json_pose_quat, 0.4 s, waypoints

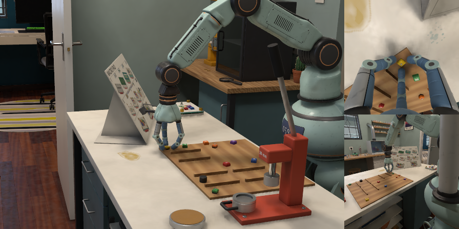R 557 -1 24, -1 0 -100, -91 -42 1, 28, tips 0 -22 147, 19 11 147, -19 11 147. Base. Camera 1094 1587 590, -32 -91 -26, -95 32 2
{"arm": {"position": [0.557, -0.001, 0.024], "rotation": [0.003, 0.842, -0.540, -0.003], "gripper": 0.028, "thumb": [0.000, -0.022, 0.147], "index": [0.019, 0.011, 0.147], "middle": [-0.019, 0.011, 0.147]}, "base": [0.000, 0.000, 0.000]}

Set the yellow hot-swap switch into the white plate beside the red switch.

{"arm": {"gripper": 0.017, "thumb": [0.000, -0.017, 0.147], "index": [0.014, 0.008, 0.147], "middle": [-0.014, 0.009, 0.147]}}
